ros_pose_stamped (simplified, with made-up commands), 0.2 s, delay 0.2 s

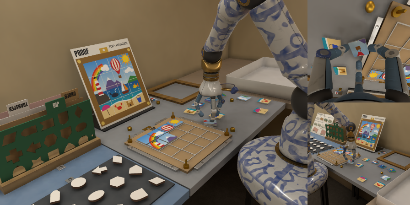R 425 -23 862, 0 0 -100, 17 99 0, 52, tips 0 -34 147, 29 17 146, -29 17 146. Base. Camera -178 769 1321, 71 -59 -37, -66 -75 -6
pose: {position: {x: 0.4253, y: -0.0231, z: 0.8618}, orientation: {x: 0.086, y: 0.996, z: -0.001, w: 0.001}}
gripper: {position: 0.0522}
thumb: {thumb_x: 0.0000, thumb_y: -0.0345, thumb_z: 0.1466}
index: {index_x: 0.0292, index_y: 0.0173, index_z: 0.1464}
middle: {middle_x: -0.0292, middle_y: 0.0173, middle_z: 0.1464}
base: {forward: 0.0000, left: 0.0000, turn_left: 0.000}

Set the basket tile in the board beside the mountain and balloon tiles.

pose: {position: {x: 0.4194, y: -0.0249, z: 0.8550}, orientation: {x: 0.077, y: 0.997, z: -0.001, w: 0.001}}
gripper: {position: 0.0530}
thumb: {thumb_x: 0.0000, thumb_y: -0.0349, thumb_z: 0.1467}
index: {index_x: 0.0295, index_y: 0.0177, index_z: 0.1465}
middle: {middle_x: -0.0296, middle_y: 0.0177, middle_z: 0.1465}
base: {forward: 0.0001, left: -0.0001, turn_left: 0.000}
